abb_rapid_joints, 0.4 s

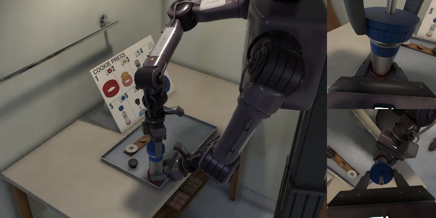R joints 72 17 -108 88 -66 -16 -47, 406 -38 143, 0 0 -100, -46 89 0, 64. L joints 21 4 -111 55 58 -42 -118, 402 -38 27, 85 -11 -51, -13 -99 0, 62. Torso joints 916. Base. Camera 183 1030 1082, 15 -80 -58, -98 -18 0
T_ROB_R: MoveAbsJ [72.5,17.0,-108.5,88.4,-65.6,-16.5,-46.7], vmax, fine, tool0;
T_ROB_R: g_MoveTo 64.3;
T_ROB_L: MoveAbsJ [21.1,4.4,-111.1,54.9,58.1,-42.0,-118.4], vmax, fine, tool0;
T_ROB_L: g_MoveTo 62.0;
Set_torso [916.0];
Set_base [0.0,0.0,0.0];

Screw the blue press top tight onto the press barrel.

T_ROB_R: MoveAbsJ [65.2,18.6,-98.7,86.8,-71.7,-22.9,1.5], vmax, fine, tool0;
T_ROB_R: g_MoveTo 54.3;
T_ROB_L: MoveAbsJ [21.1,4.3,-111.1,54.9,57.9,-42.1,-118.4], vmax, fine, tool0;
T_ROB_L: g_MoveTo 52.2;
